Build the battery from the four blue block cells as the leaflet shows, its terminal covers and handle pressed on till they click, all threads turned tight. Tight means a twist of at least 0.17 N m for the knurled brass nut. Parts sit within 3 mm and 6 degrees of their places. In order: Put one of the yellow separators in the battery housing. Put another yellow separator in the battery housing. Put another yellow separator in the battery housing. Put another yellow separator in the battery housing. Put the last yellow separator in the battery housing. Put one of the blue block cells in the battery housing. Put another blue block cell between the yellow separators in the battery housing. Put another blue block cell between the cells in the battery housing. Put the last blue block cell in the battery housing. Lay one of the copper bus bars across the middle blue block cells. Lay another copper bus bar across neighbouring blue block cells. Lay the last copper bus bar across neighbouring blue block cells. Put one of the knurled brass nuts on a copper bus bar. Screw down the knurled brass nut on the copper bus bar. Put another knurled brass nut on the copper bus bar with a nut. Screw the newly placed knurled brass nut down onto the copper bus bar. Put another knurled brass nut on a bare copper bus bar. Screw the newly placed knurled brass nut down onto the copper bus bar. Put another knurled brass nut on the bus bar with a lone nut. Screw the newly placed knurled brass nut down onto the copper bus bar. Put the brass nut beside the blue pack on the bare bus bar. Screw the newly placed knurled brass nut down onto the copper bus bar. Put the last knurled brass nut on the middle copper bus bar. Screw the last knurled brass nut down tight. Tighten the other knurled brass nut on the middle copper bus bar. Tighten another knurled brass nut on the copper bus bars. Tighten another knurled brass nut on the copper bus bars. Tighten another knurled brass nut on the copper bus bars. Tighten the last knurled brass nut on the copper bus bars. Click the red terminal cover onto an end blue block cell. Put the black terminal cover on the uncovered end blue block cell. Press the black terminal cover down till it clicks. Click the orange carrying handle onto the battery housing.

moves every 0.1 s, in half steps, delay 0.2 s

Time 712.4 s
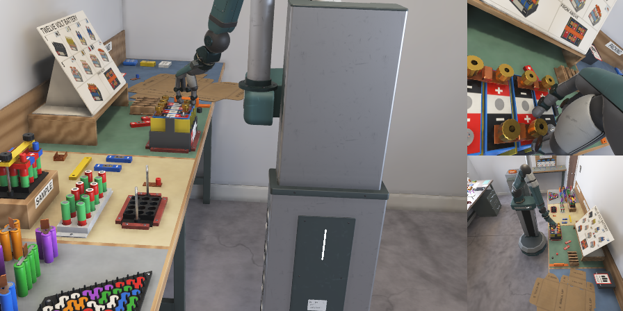C522 R468621662500600501427499569011t506529625i525564626m507545569e519489618

Rt509512498i494488497
Rt511508499i495493498
hold
Rt511507499i496494497
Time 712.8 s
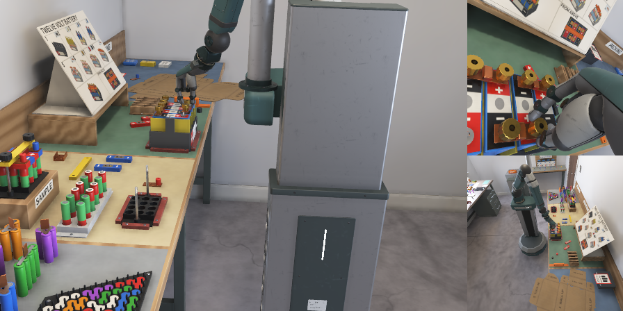C522 R468621662500600501427499569000t503536624i527555625m507545569e519489618

Rt511508498i495494497
Rt511509497i494493497
Rt511510497i494492497
Rt511511496i495491496
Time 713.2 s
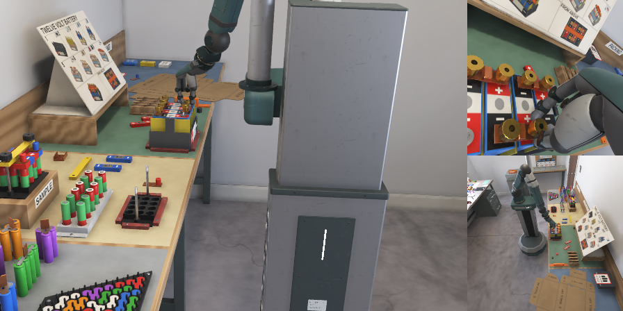C522 R468621662500600501427499569003t506533625i524558626m507545569e519489618

Rt510512496
Ri499490497
Rt503500500i498501500
Rt503497500i499504500
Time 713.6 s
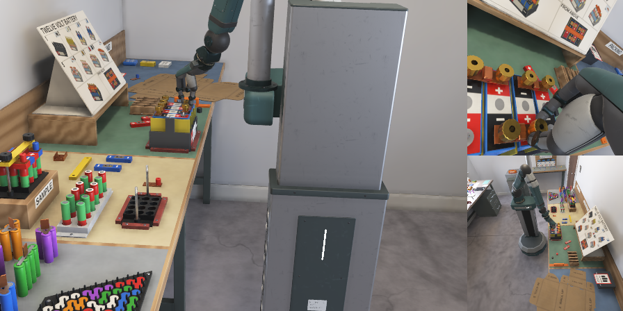C522 R468621662500600501427499569007t514531625i517561626m507545569e519490618

Rt502495500i499505500
Rt498497500i502503500
Rt491500500i508500500
Rt486504500i512496500
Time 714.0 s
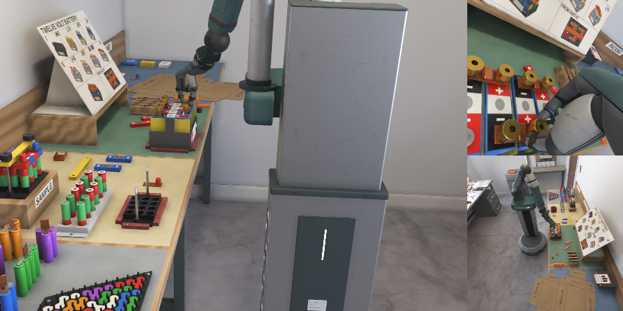C522 R468621662500600501427499569013t516528625i515566626m507545570e519489618

Rt486507500i512494500
Rt493508499i506493499
Rt502510499i499491498
Rt509511498i495489497
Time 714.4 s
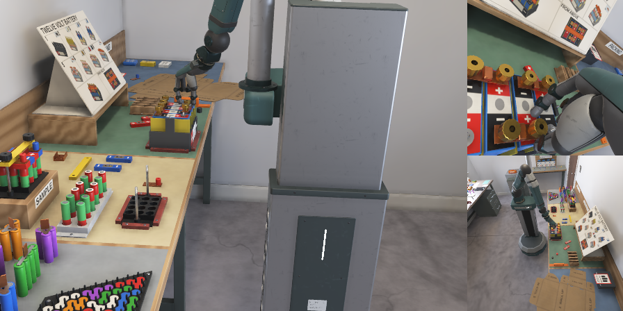C522 R468621662500600501427499569007t501531625i529562626m507545569e519489618

Rt510511498i495489497
Rt510507499i496493498
Rt510506499i495494498
Rt511507498i495494497
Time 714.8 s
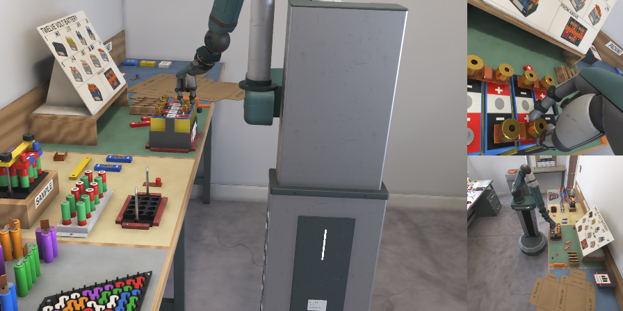C522 R468621662500600501427499569000t503537624i527555625m507545569e519489618

Rt512508498i495493497
Rt512509497i495493496
Rt512510497i495492497
Rt511511497i495491497
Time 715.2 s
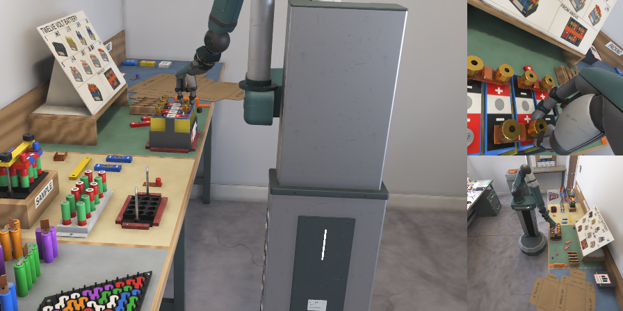C522 R468621662500600501427499569003t506533624i523559626m507545569e519489618

Rt510512497
hold
Rt503498500i499502500
Rt502495500i499505500
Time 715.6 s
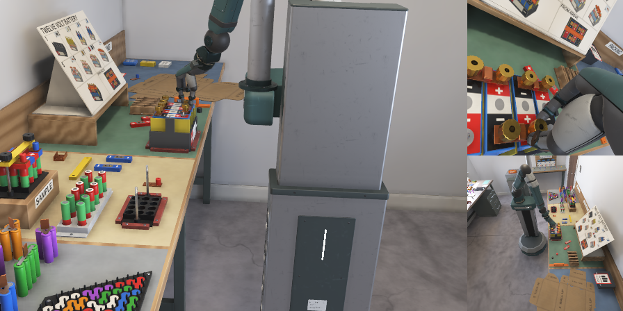C522 R468621662500600502427499569007t514531625i516562626m507545569e519489618

Rt500496499i501504499
Rt494498499i506502499
Rt488502500i511498500
Rt486506500i513495500
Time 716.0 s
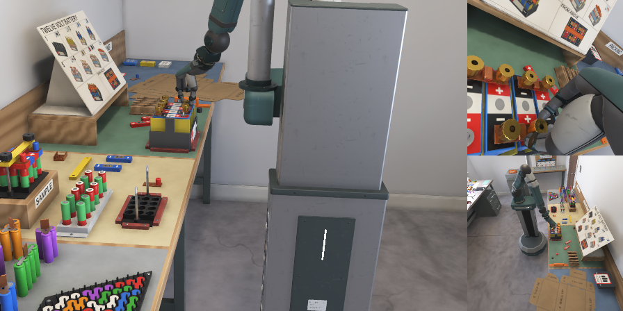C522 R468621662500600501427499569013t516527624i516566625m507545570e519489618

Rt490508500i509493500
Rt498509499i502492499
Rt506511499i496489498
Rt510511498i494488497
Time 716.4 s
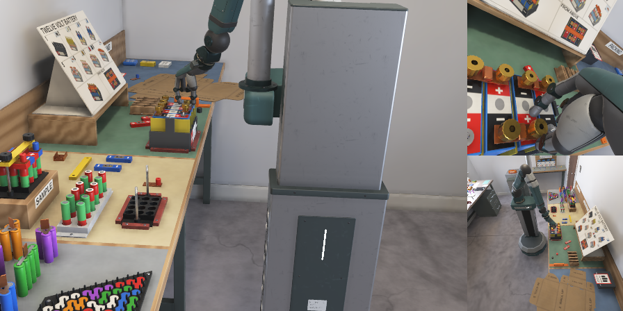C522 R468621662500600501427499569004t501533624i530560625m507545569e519489618

Rt510507499i495493498
Rt510507499
Rt510507499i495493497
Rt511508498i495493497
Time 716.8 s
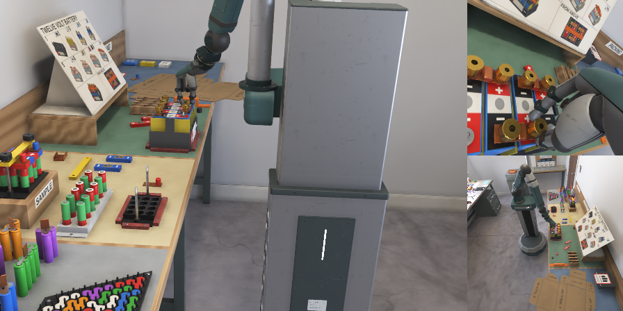C522 R468621662500600501427499569000t504536624i526556625m507545569e519489618

Rt512509497i495493496
Rt512510497i495492497
Rt511511496i495491496
Rt510512496i496490497
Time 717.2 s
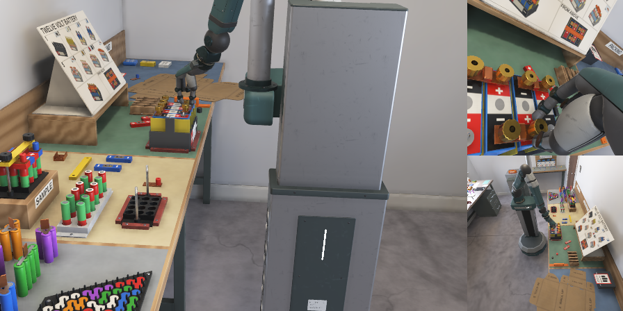C522 R468621662500600501427499569005t508532625i522560626m507545569e519489618

hold
Rt502499500i498501500
Rt501496500i499504500
Rt500496500i499505500
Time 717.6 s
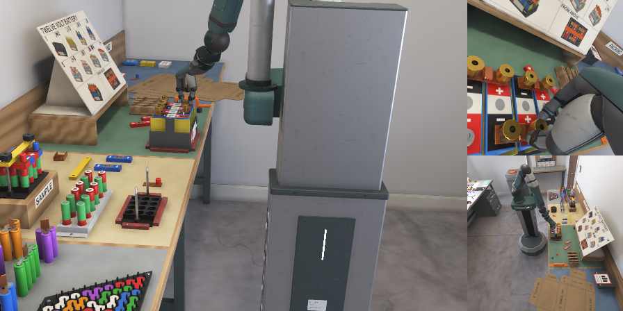C522 R468621662500600501427499569007t516531625i516562626m507545569e519489618

Rt496497500i503503500
Rt490500500i509500500
Rt486505500i513495500
Rt487507500i511493500
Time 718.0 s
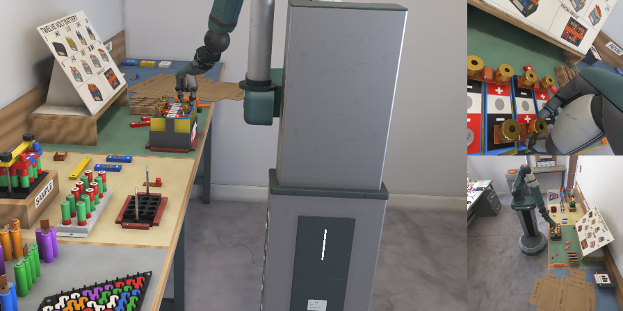C522 R468621662500600501427499569013t514527625i517566626m507545569e519489618

Rt495508499i505492499
Rt504510499i498490498
Rt509512499i494488497
Rt511508500i495492498
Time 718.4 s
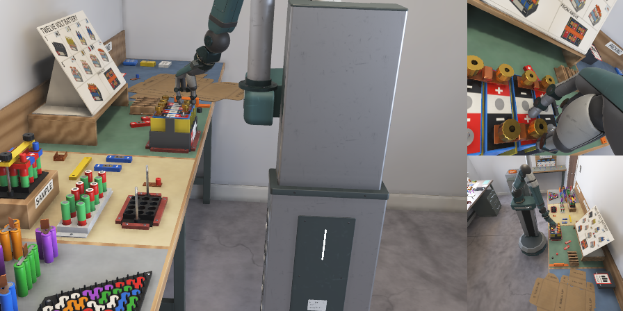C522 R468621662500600501427499569002t501534624i529558626m507545569e519489618

Rt510508499i496494498
Rt510508498i495494497
Rt510508498
Rt510509497i495493497
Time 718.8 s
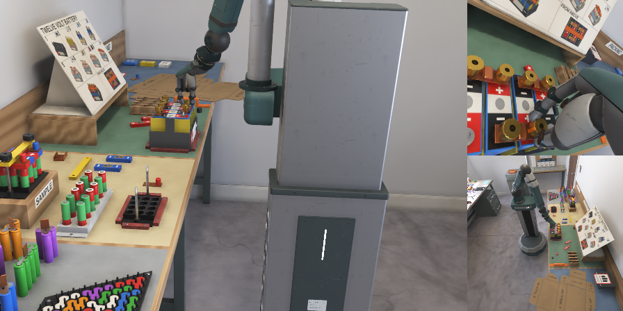C522 R468621662500600501427499569001t505535625i526556626m507545569e519489618

Rt510510496i495493496
Rt510511496i495492496
Ri495491497
Rt507512496
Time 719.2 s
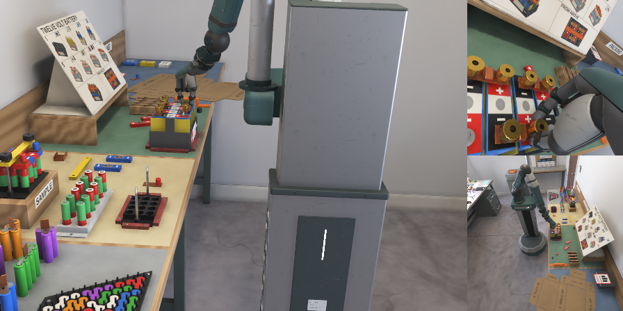C522 R468621662500600501427499569006t511532625i521559626m507545569e519489618

Rt501500499i497501500
Rt501497500i499504500
Rt501496500i499505500
Rt498497500i501504500
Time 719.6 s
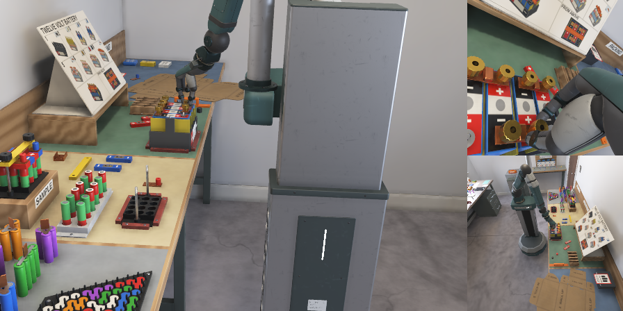C522 R467621662500600502427499569008t516530624i516562626m507545570e519490618

Rt492499500i507501500
Rt487503500i512497500
Rt486507500i513494500
Rt492508499i508493499
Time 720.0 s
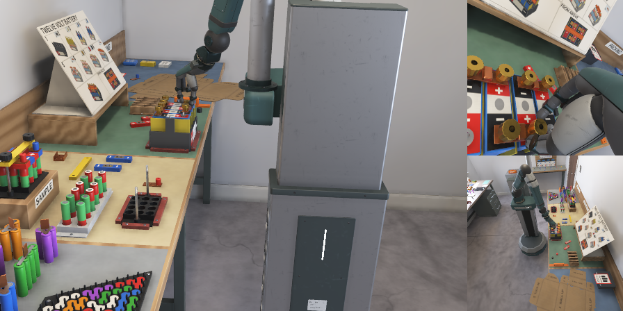C522 R468621662500600501427499569013t511527625i520566626m507545569e519489618

Rt500509499i500491498
Rt507511499i494489498
Rt510512499i494489497
Rt511508499i496493498
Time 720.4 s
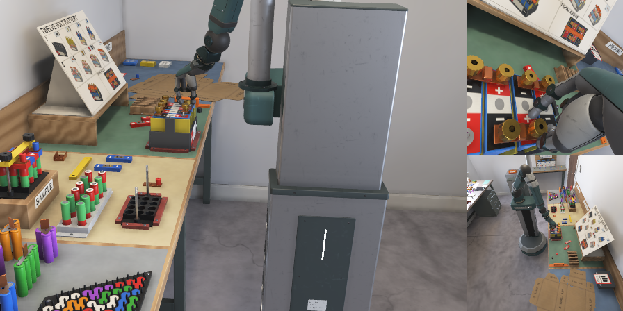C522 R468621662500600501427499569001t502535624i528556625m507545569e519489618

hold
Rt511508498i495494497
Rt511508498i495494497
Rt511509497i494493496
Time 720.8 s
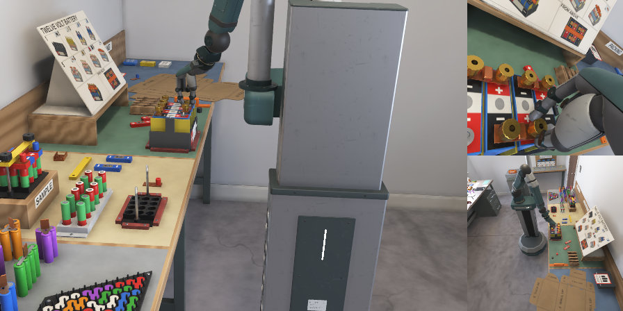C522 R468621662500600501427499569001t504534625i526556626m507545569e519489618

Rt512510497i495492497
Rt511511496i495491496
Rt511512496i497490497
hold
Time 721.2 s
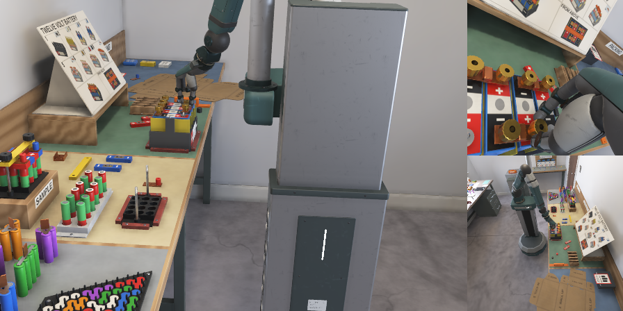C522 R468621662500600501427499569006t509532625i520560626m507545569e519489618

Rt505509497i500492497
Rt505502499i499500499
Rt505496500i499505500
Ri499505500
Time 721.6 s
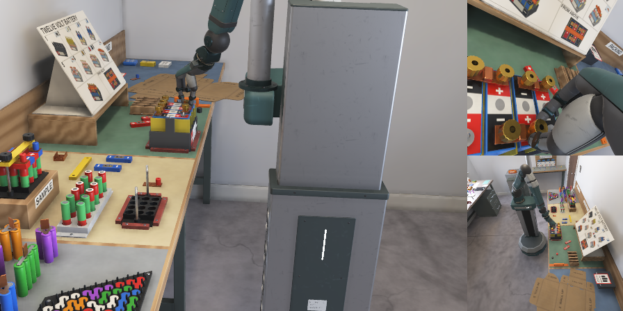C522 R468621662500600502427499568007t512531624i516561626m507545570e519490618

Rt501497500
hold
hold
hold
Rm500500502
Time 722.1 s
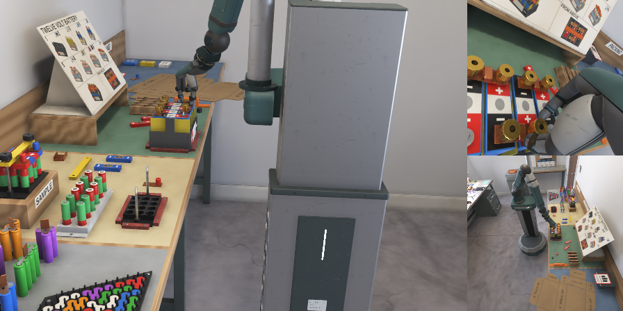C522 R468621662500600501427499569014t516527624i515566625m507545570e519489618

Rt499500500i500501500m499499504
hold
Rm499499503
hold
Rm500500501
hold
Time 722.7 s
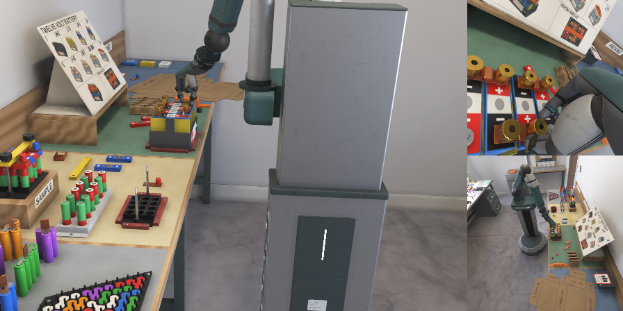C522 R468621662500600501427499569014t515526624i515567626m506543574e519489618

hold
Rt500504500i500495500
hold
Rt500504500i500494500
Rt500501500i500494500
Rt500503499i500495498m500500499
Rt501509498i502491497m500500497
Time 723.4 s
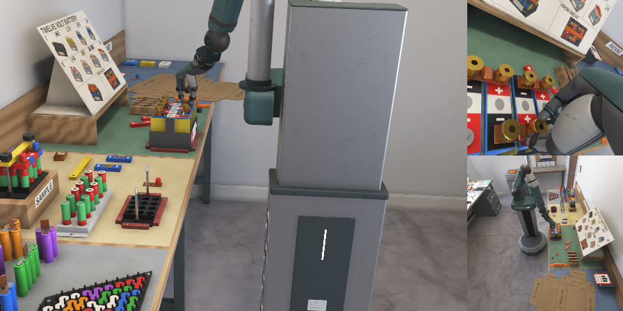C522 R468621662500600501427499569009t515529624i515563626m506544574e519489618

Rt501514496i502487495
Rm500500497
Rt501514496i502486495m500500497
Rm500500497
Rt501514496i502485495m500500497
Rm500500497
Rt501515495m500500497
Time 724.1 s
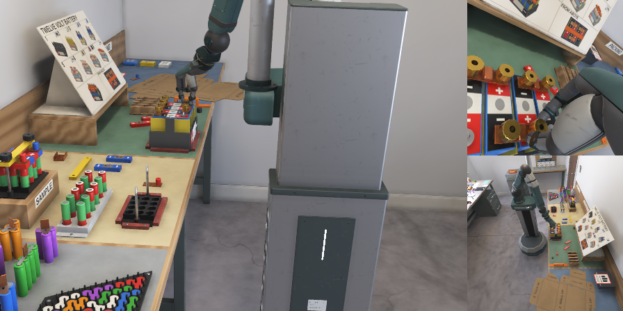C522 R468621662500600501427499569007t515531624i515561625m506544570e519490618

Rm500500497
Rm500500497
hold
Rm500501498
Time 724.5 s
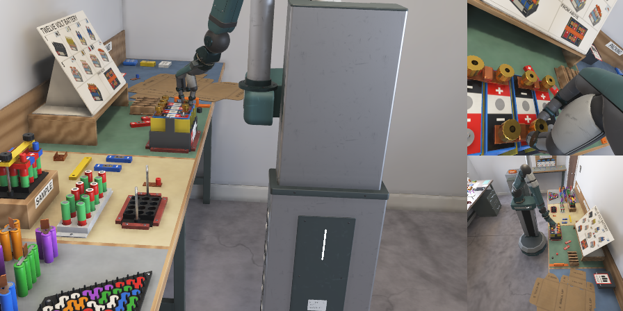C522 R468621662500600501427499569007t515531624i515561625m506544566e519490618

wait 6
Rt501511497i502489497m500500501
Rt500498500i500502500m500500502
Rt499495500i501505500m500500503
Rt495497500i505503500
Rt490501500i510499500m500500502
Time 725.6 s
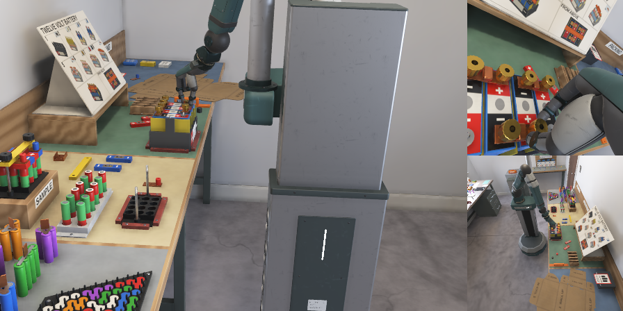C522 R468621662500600501427499569010t515530624i516563626m506545564e519489618

Rt487505500i512495500m500500502
Rt490507500i509493500
Rt498509500i502492499m500500502
Rt507513499i495488497
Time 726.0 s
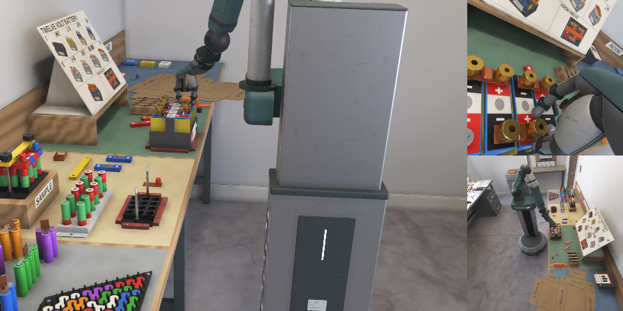C522 R468621662500600501427499569008t503530624i527562626m506545567e519489618

Rt512515497i492485494
Rt514510498i494489496
Rt514510498
Ri496490496m500500501
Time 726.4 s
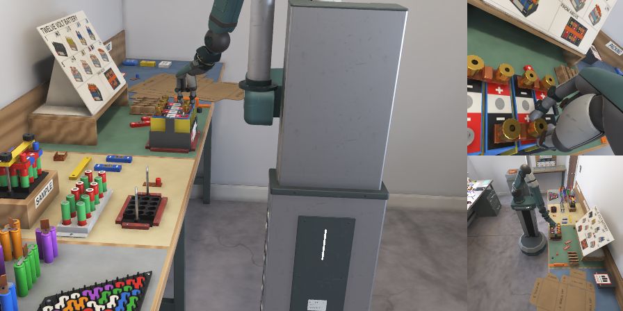C522 R468621662500600501427499569000t503536624i525556625m506545569e519489618

Rt514513496i496489495
Rt511514495i495489495
Rt511515494i495488494
Rt511516494
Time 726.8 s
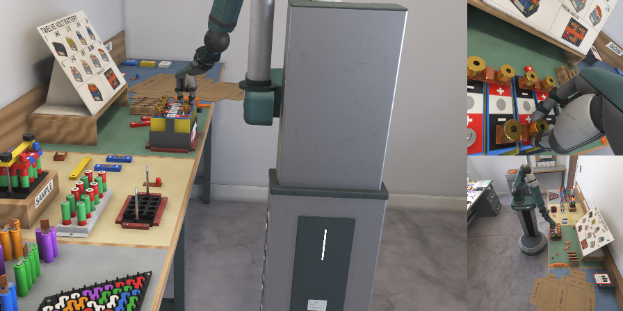C522 R468621662500600501427499568003t509533625i523556625m506545570e519489617

hold
Rt509517494i500486495
Rt504499500i497504501
Rt505496500i497507501
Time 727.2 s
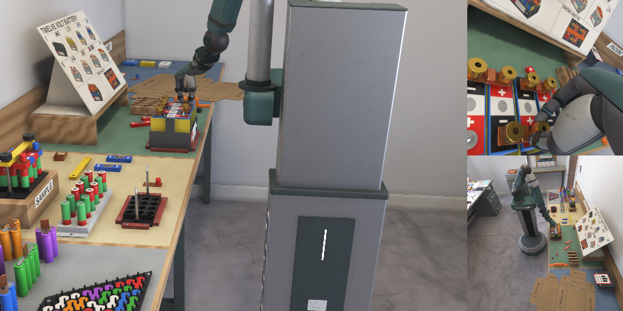C522 R467621662500600501427499568005t512532624i518558625m506545570e519490617

Rt504495499i497507500
Rt498497499i501503499
Rt491499500i507501500
Rt486504500i512497500
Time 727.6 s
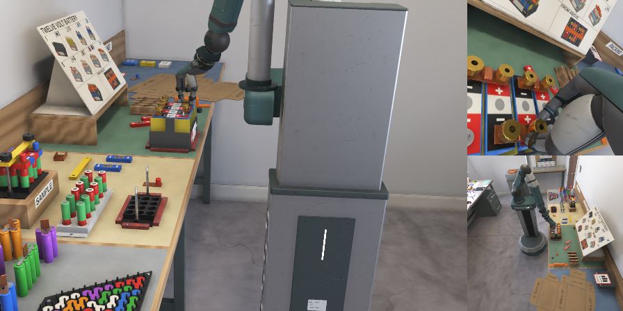C522 R468621663500600501427499569012t517528624i515565625m506545570e519489618

R500500500t487507500i513494500
Rt494508500i507492499
Rt503511499i498489498
Rt511515498i493485496
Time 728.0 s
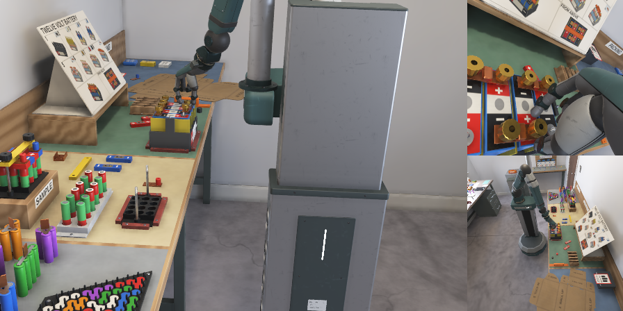C522 R468621662500600501427499569007t502531624i529561625m506545570e519489618

Rt512515497i492485495
Rt514510498i495490496
R500500500
R501500501t515511497i496490495
Rt515513496i495490495
